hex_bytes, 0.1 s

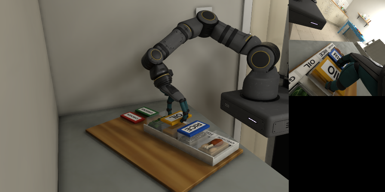R 96 373 817, 0 100 0, 64 0 -77, 51, tips 12 6 104, 18 70 105, 3 70 105. Base. Camera 467, -2 34 94, 100 5 0

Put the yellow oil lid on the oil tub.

8008018348008007DA8D5800800800800800800800800800800800800
